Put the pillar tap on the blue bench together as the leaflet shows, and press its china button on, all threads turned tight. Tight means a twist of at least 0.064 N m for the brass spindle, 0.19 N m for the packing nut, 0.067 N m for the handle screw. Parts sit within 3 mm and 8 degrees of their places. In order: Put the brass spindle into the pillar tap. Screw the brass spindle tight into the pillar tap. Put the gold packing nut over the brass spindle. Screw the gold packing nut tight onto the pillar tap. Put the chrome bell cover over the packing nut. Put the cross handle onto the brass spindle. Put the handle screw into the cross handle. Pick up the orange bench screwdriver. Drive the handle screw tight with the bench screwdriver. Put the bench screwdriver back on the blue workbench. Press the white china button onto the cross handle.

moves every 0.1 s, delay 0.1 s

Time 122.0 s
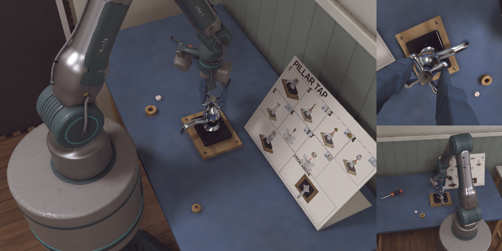C550 R512755490495600502404494528043e471613459

hold
R497500501
R498500500500500500500
R498499499500501500500
R499497499
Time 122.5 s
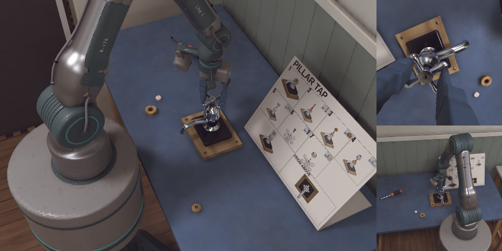C550 R512755490495600501404495528043e471613459

R500497498500501500500
R500498498
R500500499500501500500
R499501499
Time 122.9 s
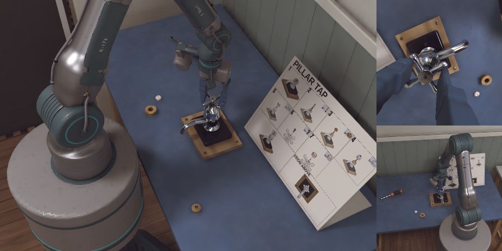C550 R512755490495600501404494529043e470613459

R499501499
R499501499
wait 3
R499501498
hold
R498501497
R497501496
